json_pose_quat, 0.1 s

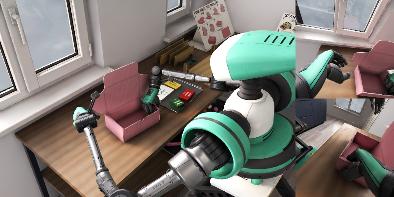R 534 -112 33, -34 5 -94, 1 100 5, 3, tips 15 33 124, 19 52 125, 3 51 124, -12 49 121, -27 47 109. L 595 222 211, 15 -73 -67, -98 -21 0, 26, tips 15 -27 124, 21 -67 125, 4 -67 125, -13 -68 122, -28 -70 109. Base. Camera -191 769 998, 53 -60 -60, -75 -66 -1
{"right": {"position": [0.534, -0.112, 0.033], "rotation": [0.175, -0.003, -0.984, -0.024], "gripper": 0.003, "thumb": [0.015, 0.033, 0.124], "index": [0.019, 0.052, 0.125], "middle": [0.003, 0.051, 0.124], "ring": [-0.012, 0.049, 0.121], "little": [-0.027, 0.047, 0.109]}, "left": {"position": [0.595, 0.222, 0.211], "rotation": [0.255, 0.710, -0.576, 0.315], "gripper": 0.026, "thumb": [0.015, -0.027, 0.124], "index": [0.021, -0.067, 0.125], "middle": [0.004, -0.067, 0.125], "ring": [-0.013, -0.068, 0.122], "little": [-0.028, -0.070, 0.109]}, "base": [0.000, 0.000, 0.000]}

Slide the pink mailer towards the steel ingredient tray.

{"right": {"position": [0.535, -0.111, 0.033], "gripper": 0.000, "thumb": [0.016, 0.065, 0.110], "index": [0.020, 0.032, 0.115], "middle": [0.005, 0.042, 0.120], "ring": [-0.012, 0.045, 0.119]}, "left": {"position": [0.595, 0.224, 0.211], "rotation": [0.256, 0.710, -0.575, 0.315], "gripper": 0.025, "thumb": [0.015, -0.026, 0.124], "little": [-0.028, -0.071, 0.109]}, "base": [0.000, -0.041, 0.000]}
